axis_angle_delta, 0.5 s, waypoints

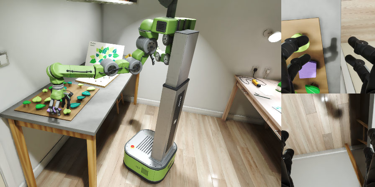R 403 -429 139, 1 0 -100, 97 24 1, 126, tips 18 -74 147, 18 74 147, -18 74 147, -18 -74 147. L 321 715 92, 1 0 -100, -30 95 0, 65, tips 18 40 147, 18 -40 147, -18 -40 147, -18 40 147. Base. Camera -531 1239 714, 45 -77 -45, -83 -55 10

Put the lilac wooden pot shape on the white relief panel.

right position: 0.7 0.0 -0.4; rotation: 0.02 1.00 0.01 0.5
left position: 0.7 0.0 -0.3; rotation: 0.03 1.00 -0.02 0.6; gripper: 6.5; thumb: 0.0 0.1 0.0; index: 0.0 0.0 0.0; middle: 0.0 0.0 0.0; ring: 0.0 0.0 0.0
base: 4.1 0.3 -5.9
